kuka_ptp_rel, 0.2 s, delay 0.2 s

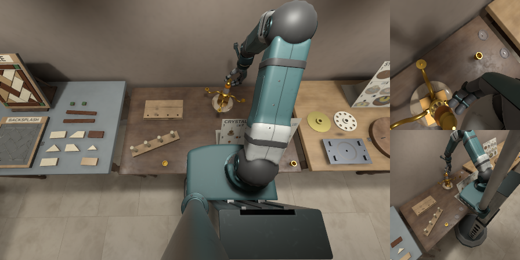R joints 7 45 97 38 77, 581 -32 265, -7 60 -80, 8 -79 -60, 44, tips 15 17 124, 24 77 125, 6 76 125. Torso joints 823. Base. Head 0 69. Camera -4 173 988, 36 0 -93, 0 -100 0

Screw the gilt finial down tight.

PTP_REL {A1 -0.90, A2 1.66, A3 -3.45, A4 1.44, A5 -23.27}
